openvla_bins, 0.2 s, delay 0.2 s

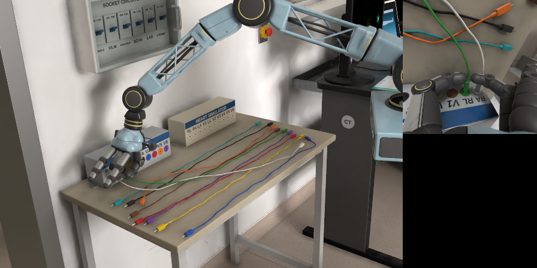R -259 148 1681, -19 96 21, -52 8 -85, 8, tips 0 -19 158, 30 120 161, 0 12 160, -30 124 157. Base. Camera 799, -6 -92 -38

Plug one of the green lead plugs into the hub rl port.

124 127 131 128 128 128 1 128 131 127 128 126 129 128 127 126 128 126 130 128 128 128
